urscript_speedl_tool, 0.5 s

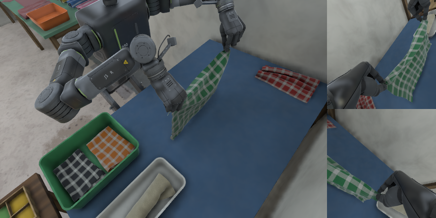R -20 482 383, -10 99 8, 74 13 -66, 0, tips 15 37 125, 17 52 126, 6 44 64, -10 42 57, -22 41 52. L 206 460 649, 3 100 -3, -34 4 94, 0, tips 16 -40 125, 17 -51 126, 6 -45 64, -10 -42 57, -21 -42 52. Base. Camera 740, -9 79 61, 99 12 0

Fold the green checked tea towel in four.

speedl(in_tool([0.000, 0.114, -0.043, -0.16, 0.00, 0.00]), a=5) # right
rq_move(255) # right
set_thumb([0.000, 0.000, 0.000]) # right
set_index([0.000, 0.000, 0.000]) # right
set_middle([0.000, 0.000, 0.000]) # right
set_ring([0.000, 0.000, 0.000]) # right
set_little([0.000, 0.000, 0.000]) # right
speedl(in_tool([-0.060, -0.113, -0.029, -0.05, 0.02, 0.00]), a=5) # left
rq_move(255) # left
set_thumb([0.000, 0.000, 0.000]) # left
set_index([0.000, 0.000, 0.000]) # left
set_middle([0.000, 0.000, 0.000]) # left
set_ring([0.000, 0.000, 0.000]) # left
set_little([0.000, 0.000, 0.000]) # left
set_base([0.000, 0.000, 0.000])
